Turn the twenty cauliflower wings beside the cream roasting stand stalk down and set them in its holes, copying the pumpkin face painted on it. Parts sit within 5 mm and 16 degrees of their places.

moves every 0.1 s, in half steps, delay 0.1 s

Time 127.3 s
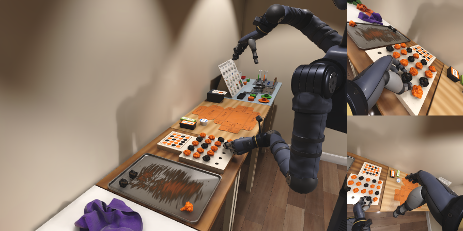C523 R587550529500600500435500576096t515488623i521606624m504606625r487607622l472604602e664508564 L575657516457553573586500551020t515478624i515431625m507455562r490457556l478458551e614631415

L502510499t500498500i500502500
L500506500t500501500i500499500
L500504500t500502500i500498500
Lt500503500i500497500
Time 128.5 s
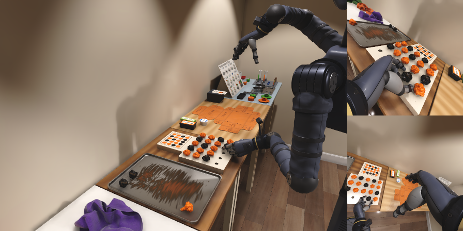C523 R588550529500600500435500576096t515488623i521606624m504606625r487607622l472604602e664508564 L576658516457554573586500551031t515485624i514422626m506456573r489460567l479461560e614631415

hold
L490484497r500499501l500499501
L483460493l500499500
L459440480r500499498e471498476
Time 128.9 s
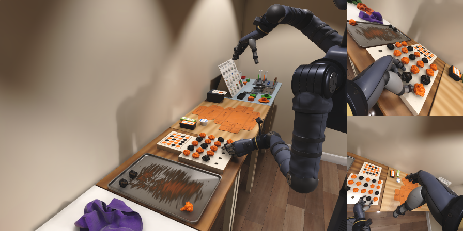C523 R588550529500600500435500576096t515488623i521606624m504606625r487607622l472604602e664508564 L575656516457554572586500551031t515485624i515421626m506457574r490460571l479461564e614631414

L434434466499504498500r500499497l500499498e452494463
L408440452494510495500l500500498e432484448
L392450444489516488500r500500498e413474436
L383462438485520486500l500500498e396460429
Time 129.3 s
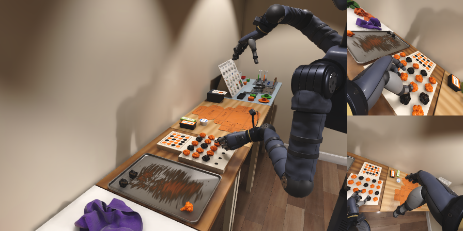C523 R588550529500600500435500576096t515488623i521606624m504606625r487607622l472604602e664508564 L559643508462557573588498547031t515485624i515421626m506457574r490459568l479460562e599628404

L380470438484522487500r500501499e387444426
L380478438482522488500r500501499l500500499e385426427
L381486439482522488500e389408429
L380492438481522487500l501501499e397394433
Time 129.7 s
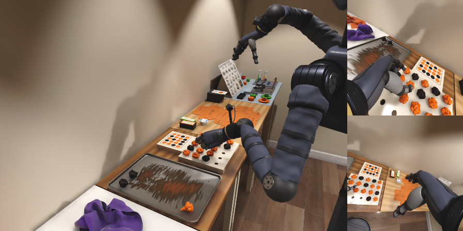C523 R587550529500600500435500576096t515488623i521606624m504606625r487607622l472604602e664508564 L534638494480569569594495532031t515485624i515421626m506457574r490460567l478460560e575612388

L379496436479522488500e406384444
L380498438480524489500e416380457
L379502439480524489500e424380473
L380506440479522491500
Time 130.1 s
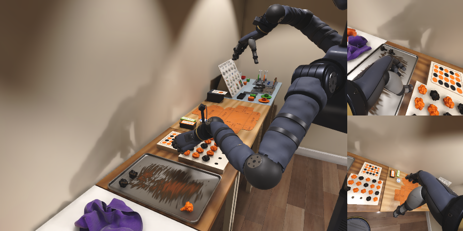C523 R587550529500600500435500576096t515488623i521606624m504606625r487607622l472604602e664508564 L509638480498580560598490516031t515485624i515421626m506457574r490460566l479461559e557587378

L380508440477522492500
L380512438478524493500
L380516438479522495500
L383524438483518497500
